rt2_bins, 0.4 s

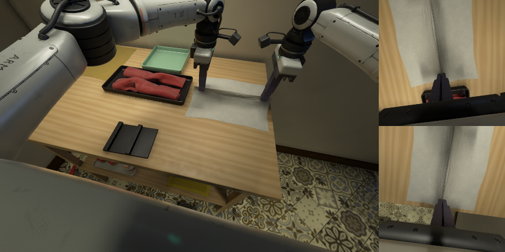R 606 -155 43, 0 1 -100, 100 2 0, 2. L 604 85 41, 0 0 -100, -100 -1 0, 2. Base. Head 14 54. Camera 141 18 423, 56 14 -81, 25 -97 0

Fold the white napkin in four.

0 127 128 151 128 125 128 255 127 128 151 128 124 128 255 128 128 128 128 128
